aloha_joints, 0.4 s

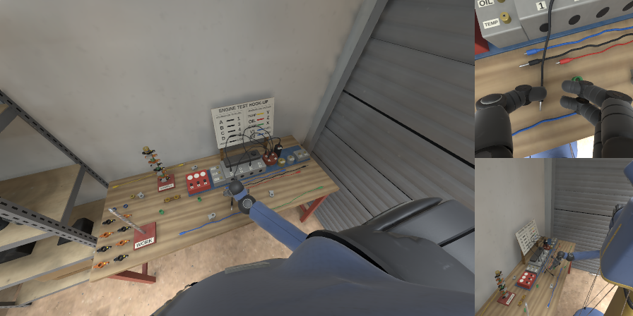R joints -4 21 -31 114 21 -87 123, 599 -187 83, 34 -12 -93, -32 -95 0, 23, tips 0 -23 159, 15 22 160, -15 22 161. Torso joints 926. Base. Camera 127 -31 1011, 62 -21 -75, -33 -94 0
[-0.061, 0.370, -0.533, 1.994, 0.362, -1.517, 2.149, 0.15, 0.000, -0.023, 0.159, 0.015, 0.022, 0.160, -0.015, 0.022, 0.161, 0.926, 0.000, 0.000, 0.000]

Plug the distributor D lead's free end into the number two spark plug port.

[-0.026, 0.162, -0.405, 1.884, 0.475, -1.776, 1.865, 0.15, 0.000, -0.023, 0.159, 0.015, 0.022, 0.161, -0.015, 0.022, 0.161, 0.926, 0.000, 0.000, 0.000]
